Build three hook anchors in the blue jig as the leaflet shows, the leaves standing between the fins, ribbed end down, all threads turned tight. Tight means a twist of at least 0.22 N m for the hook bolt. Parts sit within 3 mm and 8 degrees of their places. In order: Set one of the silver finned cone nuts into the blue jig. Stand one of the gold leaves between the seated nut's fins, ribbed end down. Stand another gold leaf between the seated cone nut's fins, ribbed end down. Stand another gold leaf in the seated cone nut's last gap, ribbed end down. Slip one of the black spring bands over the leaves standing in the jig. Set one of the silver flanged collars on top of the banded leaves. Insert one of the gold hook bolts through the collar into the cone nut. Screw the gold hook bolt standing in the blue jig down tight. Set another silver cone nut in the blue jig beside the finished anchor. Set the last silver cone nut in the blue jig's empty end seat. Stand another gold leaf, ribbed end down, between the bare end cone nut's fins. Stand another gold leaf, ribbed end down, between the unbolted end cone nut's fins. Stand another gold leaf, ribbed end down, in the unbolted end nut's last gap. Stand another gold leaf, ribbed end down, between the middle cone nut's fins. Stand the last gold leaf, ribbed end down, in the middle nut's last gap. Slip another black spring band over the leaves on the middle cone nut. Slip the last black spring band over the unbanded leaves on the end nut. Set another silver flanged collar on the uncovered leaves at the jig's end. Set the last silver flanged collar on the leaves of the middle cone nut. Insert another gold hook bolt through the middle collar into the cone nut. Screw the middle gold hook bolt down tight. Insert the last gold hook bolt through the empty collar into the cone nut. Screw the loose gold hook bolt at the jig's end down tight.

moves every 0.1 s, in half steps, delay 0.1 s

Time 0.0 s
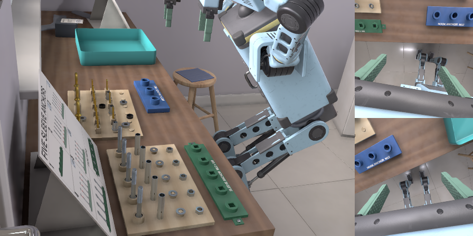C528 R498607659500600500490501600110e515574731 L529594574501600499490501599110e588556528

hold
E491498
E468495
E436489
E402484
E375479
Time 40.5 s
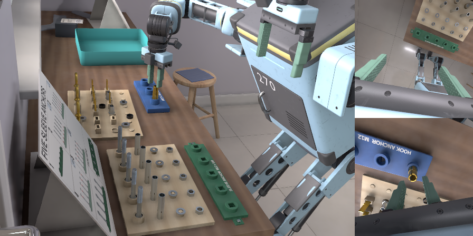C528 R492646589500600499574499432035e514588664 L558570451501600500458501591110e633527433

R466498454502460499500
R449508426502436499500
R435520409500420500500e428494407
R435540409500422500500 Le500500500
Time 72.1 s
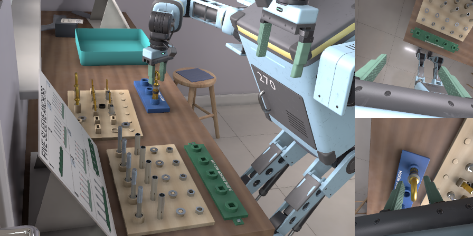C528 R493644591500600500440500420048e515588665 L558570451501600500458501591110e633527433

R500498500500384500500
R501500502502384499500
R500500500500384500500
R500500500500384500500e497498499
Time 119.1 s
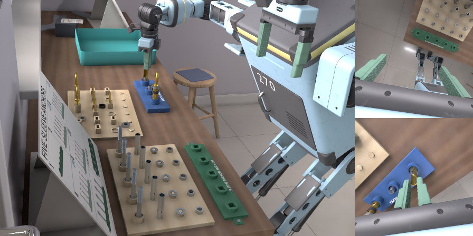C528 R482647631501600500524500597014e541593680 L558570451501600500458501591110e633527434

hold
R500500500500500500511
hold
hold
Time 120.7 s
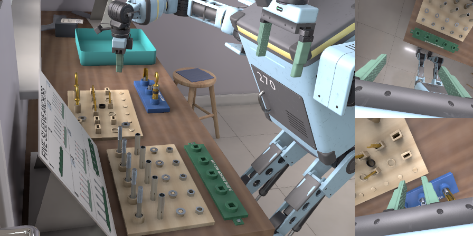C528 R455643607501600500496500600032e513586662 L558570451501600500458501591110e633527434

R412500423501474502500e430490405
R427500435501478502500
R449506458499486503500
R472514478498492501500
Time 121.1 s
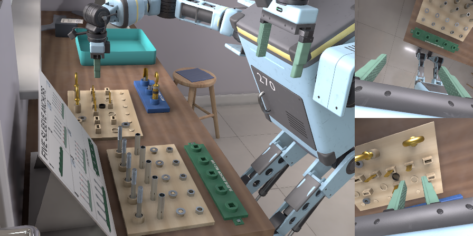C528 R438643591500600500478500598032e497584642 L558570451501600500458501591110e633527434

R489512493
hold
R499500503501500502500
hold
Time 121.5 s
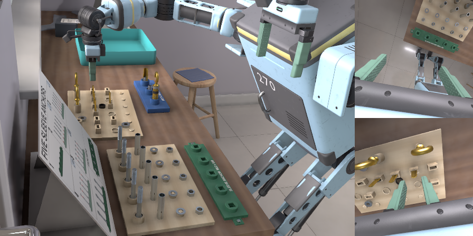C528 R435645589500600499476501597032e495585638 L558570451501600500458501591110e633527434

hold
R500506500
R500514500499500498500
R502528499
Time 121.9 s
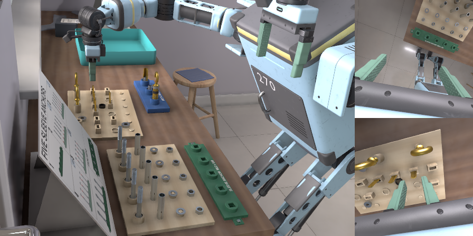C528 R435646589500600500476500597032e495585638 L558570451501600500458501591110e633527434

R500538500
R501534502
R500524500
R500514500
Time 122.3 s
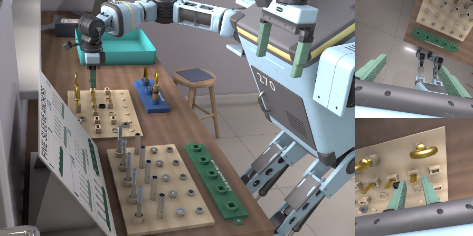C528 R435652589501600499476501597032e495588637 L558570451501600500458501591110e633527434

R500508500500500500468
hold
hold
hold
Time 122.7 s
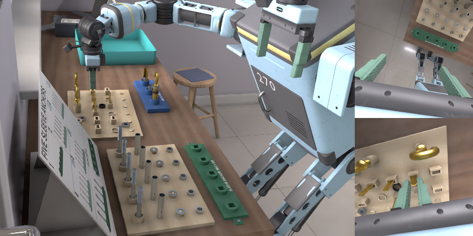C528 R435654589501600499476501597015e495589637 L558570451501600500458501591110e633527434

hold
R500488500
R500472500500502500500
R504446505500508500500
R509424510500518500500
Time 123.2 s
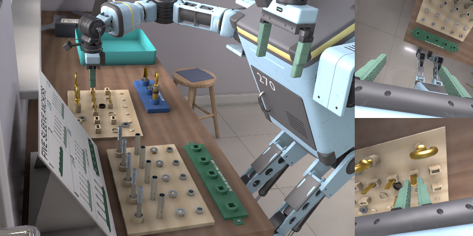C528 R435651589501600499476501597014e495588638 L558570451501600500458501591110e633527434

R523418520500540500500
R538426532500564500500e527468544 Le502500499
R548450545500584500500
R554474550500594500500
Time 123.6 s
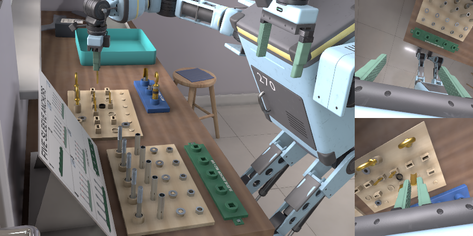C528 R440635593500600499505501600014e499582644 L558570451501600500458501591110e633527434

R556492551500600500500
R556498551500602500500
R557500553500602500500
R557500553500602500500
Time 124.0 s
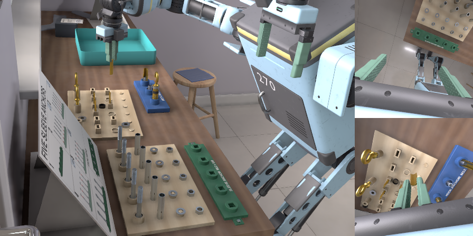C528 R452632604499600500570501572014e508583657 L558570451501600500458501591110e633527434

R556500551500602500500
R556500551499600498500
R557500553499600498500
R557500553500602500500
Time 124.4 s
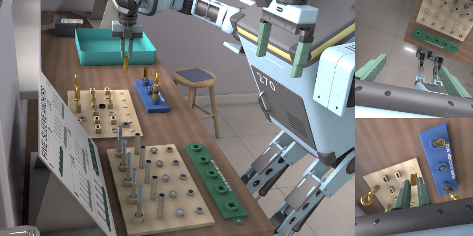C528 R464632616500600500600500505014e520586668 L558570451501600500458501591110e633527434

R553500546500592500500
R544500538499578498500
R529504526499552498500
R515510514500528500500
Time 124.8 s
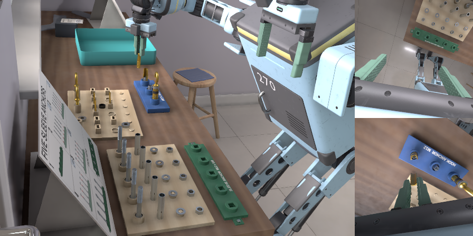C528 R475632626500600500581500442014e532590676 L558570451501600500458501591110e633527434

R506528504502512499500
R501546502e505512503 Le500500500
R500548500
R500536500
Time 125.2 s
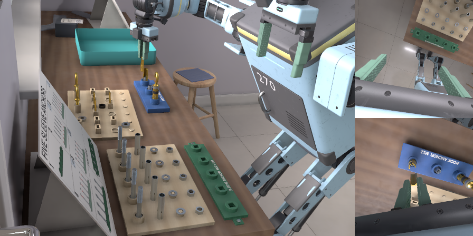C528 R477638628501600500573500431014e535591678 L558570451501600500458501591110e633527434

R500522500
hold
hold
R500500500
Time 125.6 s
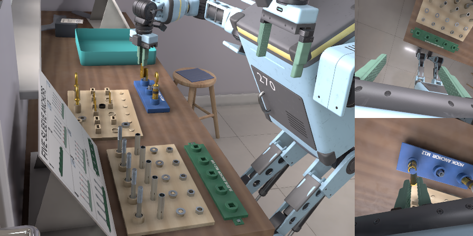C528 R477643628501600500573500432014e535592678 L558570451501600500458501591110e633527434

hold
R503502503
R506504504498500501500
R506506506
R506506506
R508506506501500502500
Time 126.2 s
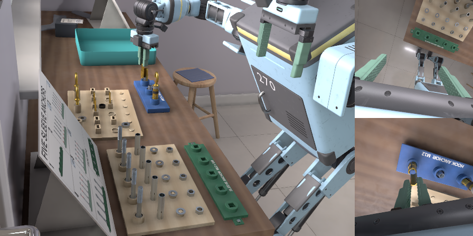C528 R478644629500600499573499432014e537593679 L558570451501600500458501591110e633527434

R508504506
R506506506498500501500
R503508503
R501510502
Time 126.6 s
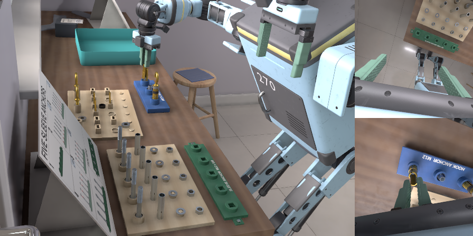C528 R479645630499600499573500432014e539593680 L558570451501600500458501591110e633527434

R501510502
R501508502
R500506500
R500506500
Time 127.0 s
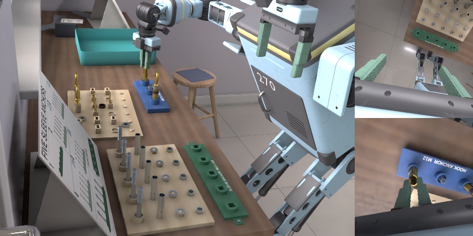C528 R479647631500600499573499432014e540594680 L558570451501600500458501591110e633527434

hold
hold
hold
R499500498500500500511
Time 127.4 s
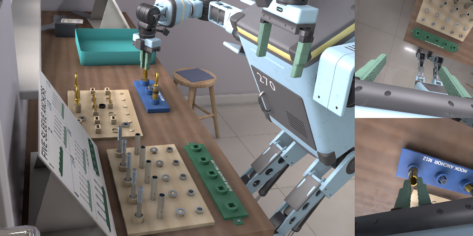C528 R480648631500600499573499432014e540594680 L558570451501600500458501591110e633527434

hold
R500500500
hold
R499492498500502500507
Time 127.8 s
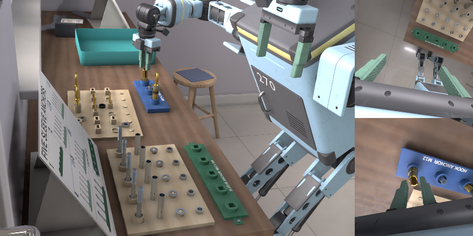C528 R479648630500600499573499432025e540593680 L558570451501600500458501591110e633527434

R496478495
R486472481501506502500
R468480458500512500500
R448490430500520500500
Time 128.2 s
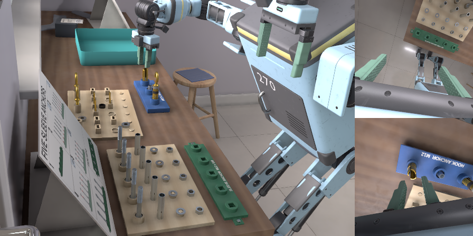C528 R477643628499600499570500429032e538593679 L558570451501600500458501591110e633527434

R430498407502528499500
R419500392502532499500
R415500386500534500500e393466408 Le500500500
R417500386501534502500
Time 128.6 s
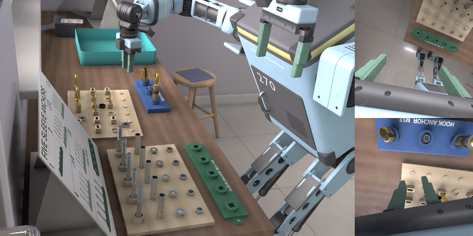C528 R462643607500600500554500416032e517587667 L558570451501600500458501591110e633527434

R416500388501534502500
R422502393501532502500
R427500404501528502500
R445502425501522502500
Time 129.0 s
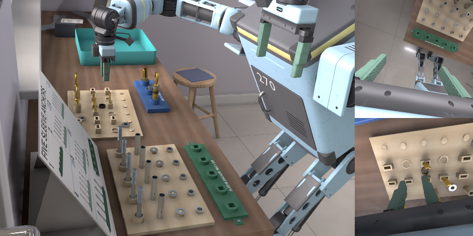C528 R445643583500600501532500405032e498583643 L558570451501600500458501591110e633527434

R465510457500514500500e475498443
R481512481
R492508494499502503500
hold
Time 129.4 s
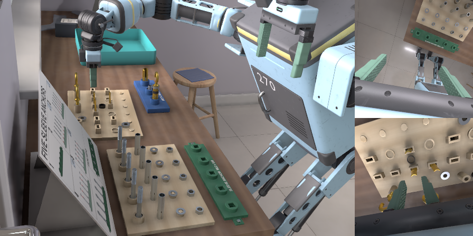C528 R439645574501600501524500403032e492582630 L558570451501600500458501591110e633527434

R501500502
hold
R503502501
R507510502497498499500
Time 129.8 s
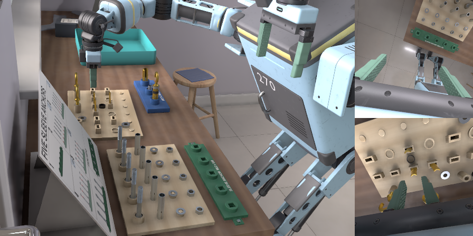C528 R439645575500600500523500403032e492582630 L558570451501600500458501591110e633527434

R507522502
R504536501
R503538501
R500530500
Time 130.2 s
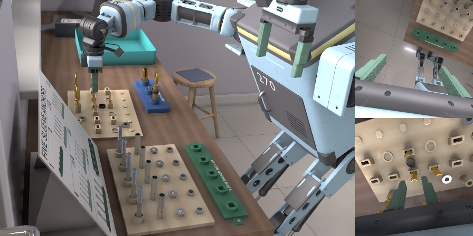C528 R440650575500600499524499403032e492584631 L558570451501600500458501591110e633527434

R498518501
R500510500
R500504500500500500468
hold
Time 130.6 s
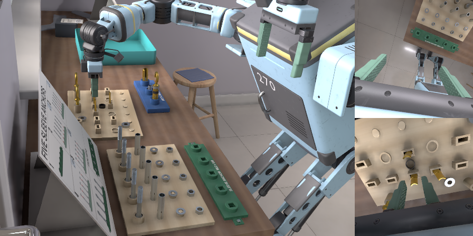C528 R440654575500600499524499403032e492586631 L558570451501600500458501591110e633527434

hold
hold
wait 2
R500492500
R500478500
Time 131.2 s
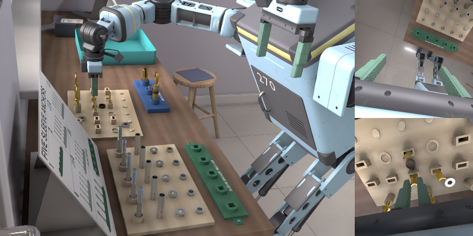C528 R440654575500600499524499403014e492587631 L558570451501600500458501591110e633527434

R501454502
R503430501500498500500
R512426511500488500500
R531442526500468500500
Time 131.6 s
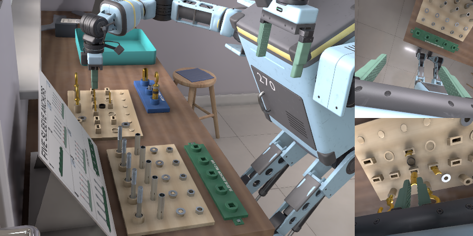C528 R440645575500600499525499403014e493583632 L558570451501600500458501591110e633527434

R554466550500444500500e534484567
R578486572499420498500
R596496585501404497500
R603500591501396497500
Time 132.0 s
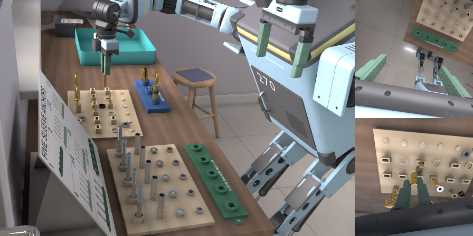C528 R451636585500600499560499420014e500580645 L558570451501600500458501591110e633527434

R603500593501394497500
R603500593501394497500
R594504585501402497500
R578516567501420497500
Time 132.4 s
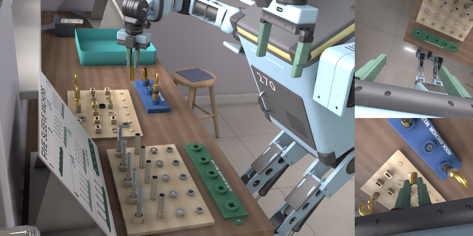C528 R472636605500600500599500485014e518586667 L558570451501600500458500591110e633527434

R555526547499444498500
R527530525500470500500
R509526510500488500500
R503514503
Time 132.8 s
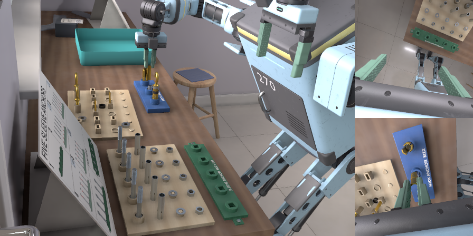C528 R485641616500600500596500528014e532591676 L558570451501600500458501591110e633527434

hold
R500500500
hold
R499502498
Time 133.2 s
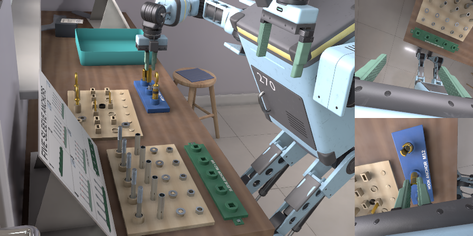C528 R485643616500600500596500529014e533591677 L558570451501600500458501591110e633527434

R501504496
R504506492
R503506491
R503508491
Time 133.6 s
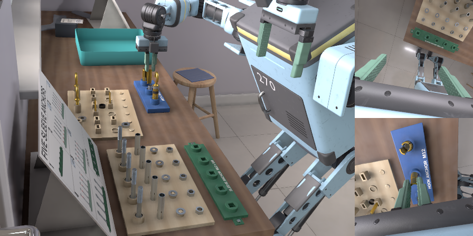C528 R485643615500600500596500529014e532591676 L558570451501600500458501591110e633527434

R504508492500502500500
R502508493
R501508496
R501510497
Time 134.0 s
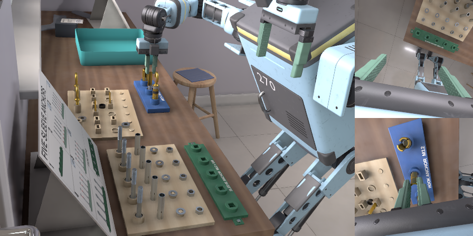C528 R486645613500600500596500528014e531591676 L558570451501600500458501591110e633527434

R501510497
R500510500
R500512500
R500512500
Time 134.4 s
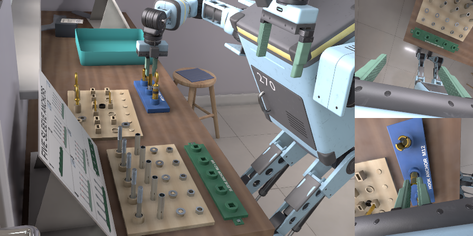C528 R486647613500600500596500528014e531591676 L558570451501600500458501591110e633527434

R500510500
R500508500
hold
hold
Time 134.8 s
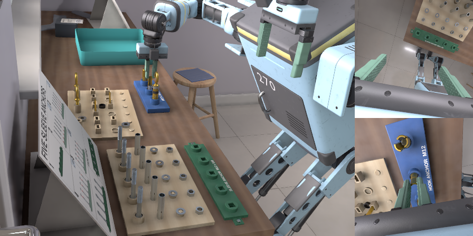C528 R486650613500600500596500528014e531591676 L558570451501600500458501591110e633527434

hold
R500500500500500500511
hold
hold
hold
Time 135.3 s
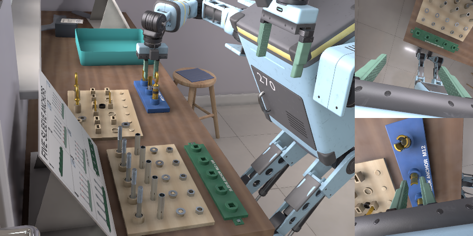C528 R486650613500600500596500528025e531591676 L558570451501600500458501591110e633527434

R500494500500500500507
R498480501500498500500
R494468494500492500500
R482470483500478500500
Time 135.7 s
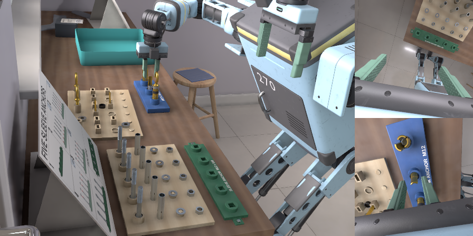C528 R486648613500600500596500529032e531591676 L558570451501600500458501591110e633527434

R466478467500458500500
R449490447500434500500e436478457 Le502500499
R434498433500416500500
R426498427500406500500
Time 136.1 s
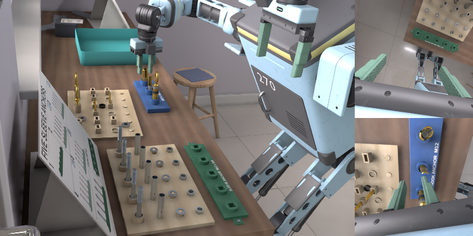C528 R479643606500600500583500556032e522588670 L558570451501600500458501591110e633527434

R425502423499402498500
R425500423500400500500e429480416
R429500428500406500500
R438500438501418502500
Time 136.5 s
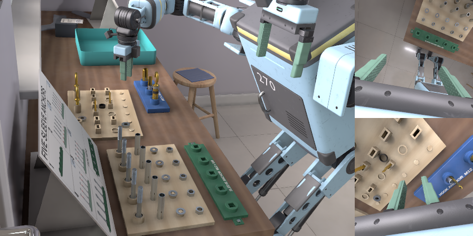C528 R463643590501600500526500597032e505584654 L558570451501600500458501591110e633527434

R453504452501436502500
R472510471500460500500
R485512486500480500500
R494508496
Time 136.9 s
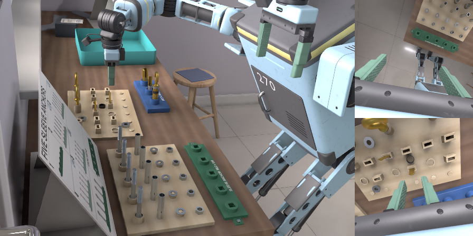C528 R453644579501600500478500598032e497583642 L558570451501600500458501591110e633527434

hold
hold
R500508500498502501500
R499516498
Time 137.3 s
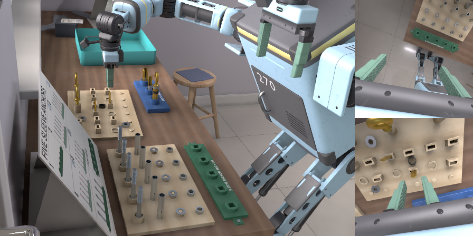C528 R452645578500600500476500597032e497583641 L558570451501600500458501591110e633527434

R500530500
R500538500
R500534500
R500522500
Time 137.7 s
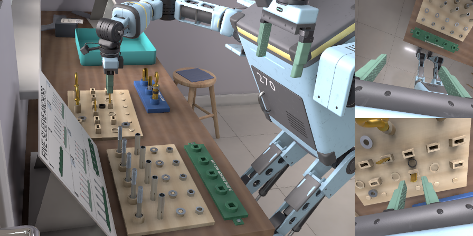C528 R452651578500600499476501597032e497586641 L558570451501600500458501591110e633527434

R500512500
R500506500498500501468
hold
R500500500500500500500
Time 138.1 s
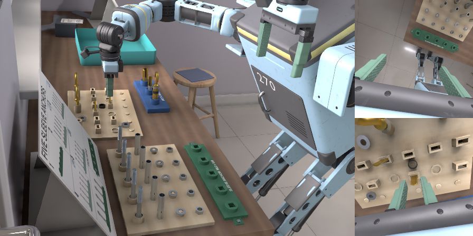C528 R452654578500600499476501597021e496587641 L558570451501600500458501591110e633527434

R500500500
R500498500
R500486500
R501470502e504484505
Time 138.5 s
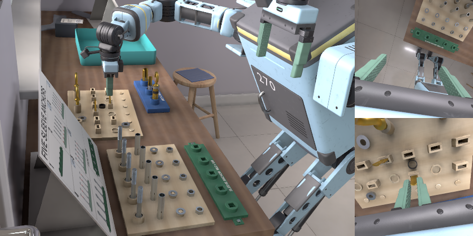C528 R452654578500600499476501597014e496587641 L558570451501600500458501591110e633527434

R508446506500504500500e508474512
R519426515500508500500e514474523
R540420533500514500500e531474545
R563428553500522500500
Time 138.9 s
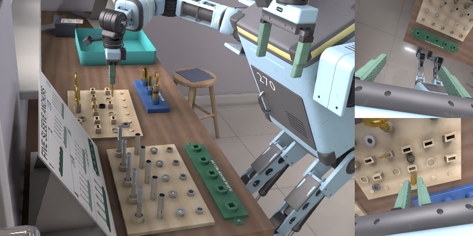C528 R455641580500600499480501598014e498583644 L558570451501600500458501591110e633527434

R585452569502528499500
R596474578502532499500
R600490583499536498500
R597496580499536498500
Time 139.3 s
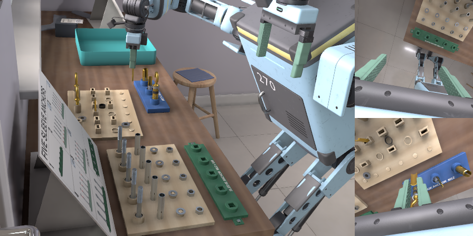C528 R473632596499600499501501600014e511582660 L558570451501600500458501591110e633527434

R585500569501530497500
R568502554502522499500
R542508533502514499500
R519516515
